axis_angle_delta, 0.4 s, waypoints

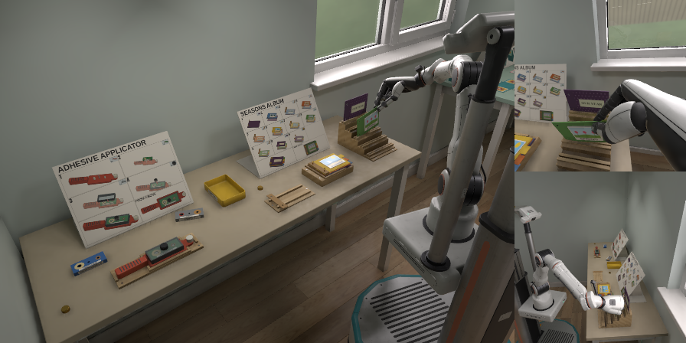R 673 -88 191, -4 63 -77, 98 16 8, 0, tips 22 56 176, 25 73 178, 9 63 89, -14 60 80, -31 59 72. Base. Camera -716 944 924, 80 -25 -54, -32 -95 -4

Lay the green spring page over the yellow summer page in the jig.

position: 0.3 -0.9 3.3; rotation: -0.99 -0.14 0.07 17.4; thumb: 0.3 3.3 -1.4; index: 0.5 -3.3 -1.7; middle: 0.0 0.0 0.0; ring: 0.0 0.2 -0.1; little: 0.1 0.0 0.0
base: 0.0 0.0 0.0
